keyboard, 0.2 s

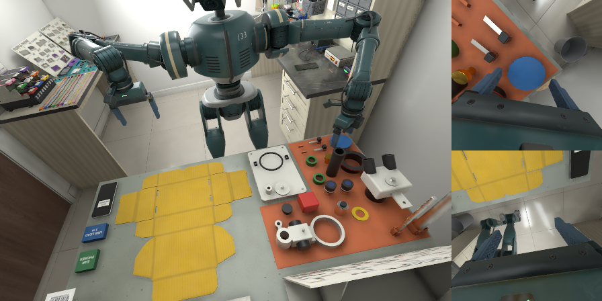R -363 421 590, 0 100 0, -99 0 -16, 110. L 376 633 606, 0 100 0, 78 0 63, 98. Base. Camera 667, -10 73 68, 99 14 0

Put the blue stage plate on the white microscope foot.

L> f8
